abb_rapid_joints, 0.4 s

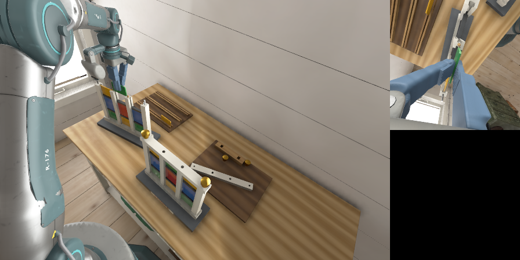R joints -37 36 75 1 69 -60, 532 390 1021, -2 0 -100, -99 -13 2, 3. Torso joints 144. Base. Camera 141 -202 1500, 60 32 -73, 56 -82 11
MoveAbsJ [-37.5,36.5,75.3,1.0,69.1,-60.2], vmax, fine, tool0;
g_MoveTo 2.5;
Set_torso [144.3];
Set_base [0.0,0.0,0.0];

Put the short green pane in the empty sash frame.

MoveAbsJ [-37.5,38.3,78.3,1.1,64.2,-60.3], vmax, fine, tool0;
g_MoveTo 0.0;
